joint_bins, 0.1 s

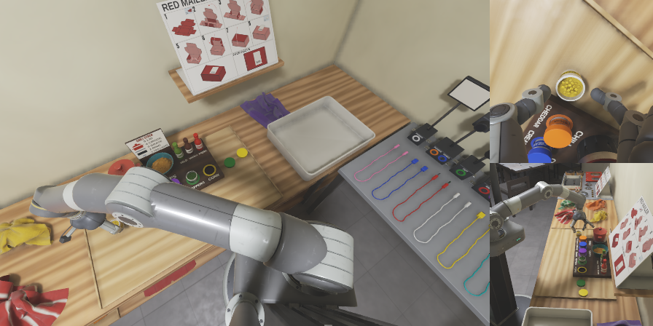R joints -76 72 9 50 -29 68 2, 189 722 84, 0 0 -100, 44 90 0, 63, tips 0 -45 176, 30 125 157, 0 41 178, -30 124 157. Torso joints 869. Base. Camera 7 160 922, 51 2 -86, 4 -100 0

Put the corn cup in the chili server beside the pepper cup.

128 130 128 127 128 127 128 105 128 128 128 128 128 128 128 128 128 128 128 128 128 128 128 128
